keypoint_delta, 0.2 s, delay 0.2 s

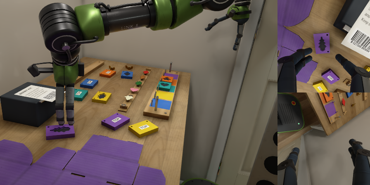R 381 166 1089, -33 91 24, -74 -41 54, 126, tips 0 -75 146, 12 74 147, -12 74 147. L -157 312 569, 1 100 0, -16 0 99, 61, tips 0 40 146, 12 -38 147, -12 -38 147. Base. Camera 373, 4 39 92, 100 -9 0

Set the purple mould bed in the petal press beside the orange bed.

R500500500i500500500m500500500 L492517492495500503504499495t500499500i500500500m500500500 B500500500
